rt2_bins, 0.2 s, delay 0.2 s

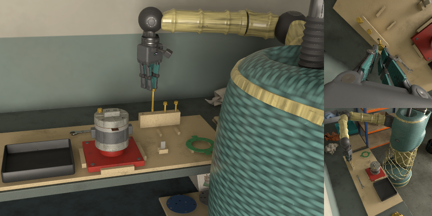R 751 -258 171, 0 1 -100, -4 100 0, 12. Base. Camera -247 658 642, 66 -65 -38, -69 -72 3

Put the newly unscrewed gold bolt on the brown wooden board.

0 128 127 126 128 128 128 239 128 128 128
